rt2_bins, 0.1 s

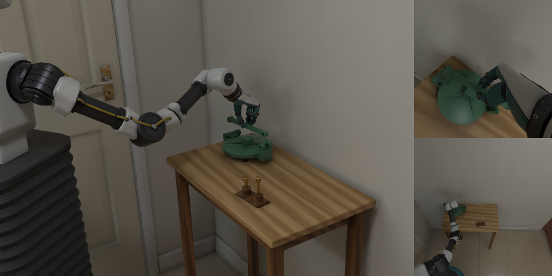R 584 -562 116, 3 0 -100, 86 -50 2, 9, tips 15 34 125, 23 57 126, 6 58 126, -10 43 56, -22 42 51. Base. Camera -1026 -1244 810, 81 43 -39, 44 -90 -6

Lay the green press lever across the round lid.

0 129 127 123 128 125 125 255 128 128 128 128 128 128 128 128 128 128 128 128 128 128 128 128 128 128
